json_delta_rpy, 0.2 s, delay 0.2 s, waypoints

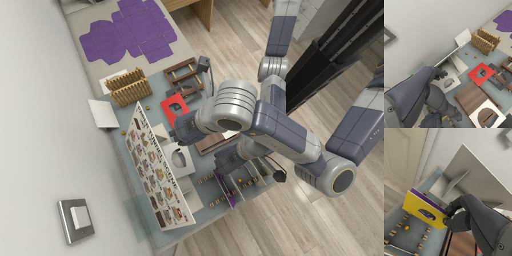R 503 198 163, -7 0 -100, 100 0 -7, 0, tips 15 42 124, 24 53 125, 8 53 125, -10 43 56, -22 42 51. L 553 48 326, -35 -18 -92, -93 22 30, 96, tips 15 12 123, 21 -106 124, 4 -106 125, -13 -107 122, -28 -104 102. Base. Camera 640 211 813, -14 -30 -94, -89 46 -1

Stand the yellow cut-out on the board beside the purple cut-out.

{"right": {"position": {"x": 0.0, "y": 0.0, "z": -40.0}, "thumb": {"thumb_x": 2.7, "thumb_y": 22.6, "thumb_z": -10.6}, "index": {"index_x": -2.4, "index_y": -10.7, "index_z": -5.0}, "middle": {"middle_x": -3.0, "middle_y": -12.0, "middle_z": -6.0}, "ring": {"ring_x": -0.1, "ring_y": 0.3, "ring_z": -0.3}, "little": {"little_x": 0.8, "little_y": -1.0, "little_z": 0.0}}, "left": {"position": {"x": -0.9, "y": 0.1, "z": -0.5}}, "base": {"forward": 0.5, "left": 0.8, "turn_left": 0.0}}
